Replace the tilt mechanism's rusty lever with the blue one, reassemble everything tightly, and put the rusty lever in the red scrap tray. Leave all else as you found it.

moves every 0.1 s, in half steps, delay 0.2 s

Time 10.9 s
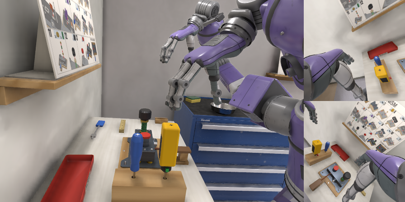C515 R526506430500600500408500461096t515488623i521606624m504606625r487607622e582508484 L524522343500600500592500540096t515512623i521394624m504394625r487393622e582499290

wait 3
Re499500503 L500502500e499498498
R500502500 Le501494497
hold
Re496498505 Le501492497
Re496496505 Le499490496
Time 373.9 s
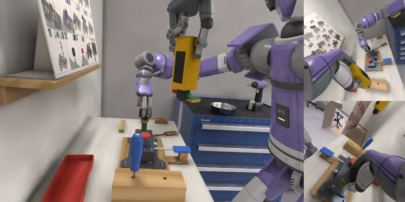C515 R498560429500600501497501400044t515515624i524574625m507575625r489543556e553522497 L518498350501600498556498417035t517481624i525430626m507431625r490457556e568485279

R501502502498602501500t502521496i498490498m499491497e521504510
R501502502500606500500
R501502502500612500500t504521496i498489498
R498502501500616500500t504522496i498488498m500489497
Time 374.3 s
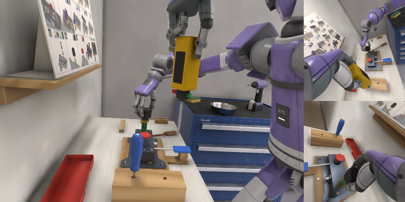C515 R498560429500600500429500430045t514516624i524575625m506575625r489543556e562518504 L517498350501600498556498417035t517481624i525430626m507431625r490457556e568485279

R499502503500614500500
R501500502500596500500i499487498
R501500502502572499500
R503500501502558499500
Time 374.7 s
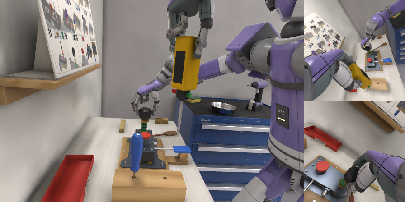C515 R498560430500600499400500503044t516516624i523576625m506576625r489543556e556529496 L518498350501600498556498417035t517481624i525430626m507431625r490457556e568485279

R502500499502552499500e455488465
R502500496502552499500e436424487
R502502499503554498500e426382493
R503502501501556497500e435382480
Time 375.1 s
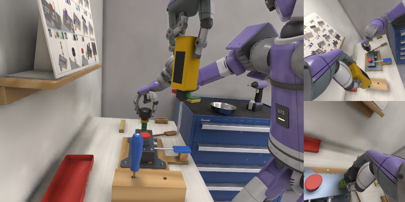C515 R498560430499600499412500547044t515517624i524576626m506576625r489543556e548534485 L517498350501600498556498417035t517481624i525430626m507431625r490457556e568485279

R503500501501558497500e444398469
R501500502501552497500t502514498i499491499m500492499e458424465
R501500502501534497500t500503500i500498500m500498500e475456476
R501500502502514499500t499499500i500501500m500501500
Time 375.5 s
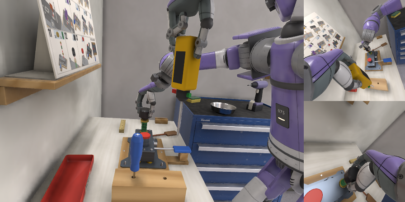C515 R498560430499600499437500578044t515517624i524576626m506576625r489543556e535511482 L517498350501600498556498417035t517481624i525430626m507431625r490457556e568485279

R503502501502498499500t500499500i500501500m500501500e496488498
R501500502502478499500t500498500i500502500m500502500e505482511
R500500500499440498500t500498500i500502500m500502500
R500500500499404498500t499497500i499503500m500503500
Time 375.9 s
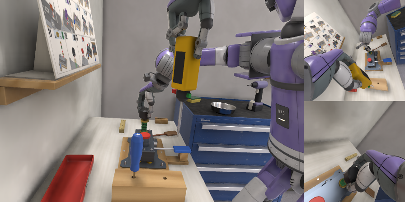C515 R498560430499600500448500586048t515515625i525578626m506578626r489543556e531505479 L517498350501600498556498417035t517481624i525430626m507431625r490457556e568486279

R500500500500388500500e565478582
R500500500500386500500t500499500m500501500r500499503
R500498500498384501500t500501500r501498506
R501498502498386501500r501497507
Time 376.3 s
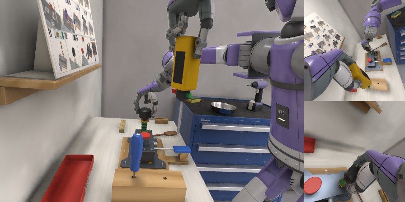C515 R498560430501600500410500544054t515512625i524581626m506581626r489543556e540501491 L518498350501600498556498417035t517481624i525430626m507431625r490457556e568486279

R499498503498398501500i500499500r500499506e559482543
R498500501498406501500m500499500r500500504
R497498499498414501500
R496496501498416501500
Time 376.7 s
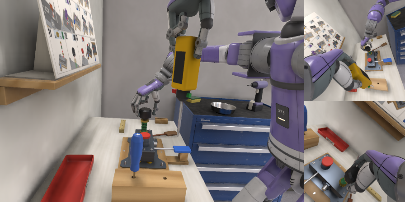C515 R499560430501600501406501465053t515513625i524581626m506581626r490540563e555498504 L518498350501600498556498417035t517481624i525430626m507431625r490457556e568486279

R497498502500422500500r500500501
R498500501500420500500
R499500498500418500500
R501500497499412498500e464524474
